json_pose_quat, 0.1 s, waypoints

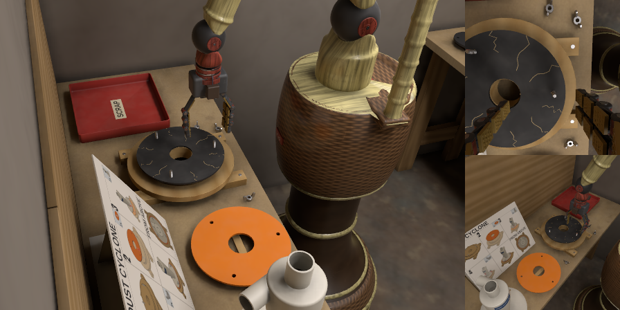R 437 47 138, 0 0 -100, -99 -10 0, 98. Camera 672 1126 992, -21 -73 -65, -97 24 5
{"arm": {"position": [0.437, 0.047, 0.138], "rotation": [0.000, 0.742, -0.671, 0.001], "gripper": 0.098}}

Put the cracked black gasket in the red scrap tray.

{"arm": {"rotation": [0.000, 0.741, -0.671, 0.002]}}
